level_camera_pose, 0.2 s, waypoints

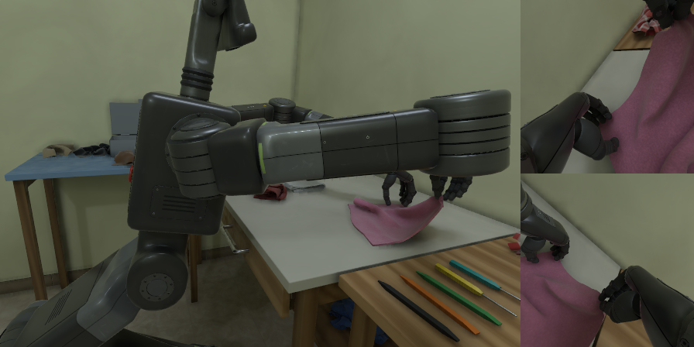R 459 225 698, 6 100 3, 89 -7 45, 0, tips 15 40 124, 23 52 126, 2 49 126, -12 47 121, -28 49 110. L 444 316 874, 5 100 0, -100 5 8, 35, tips 15 -22 124, 21 -71 126, 4 -72 125, -12 -72 122, -28 -74 109. Base. Camera 1139, 1 26 96, 100 -4 0
R615556425506600503589493545000t500500500i500500500m500500500r500500500l500500500 L611579468505600500400505508035t500500500i500500500m500500500r500500500l500500500 B500500500

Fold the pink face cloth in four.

Rt505529485i496480491m502490495 L611581468505600500400505508034t500499500l501500500 B500499500
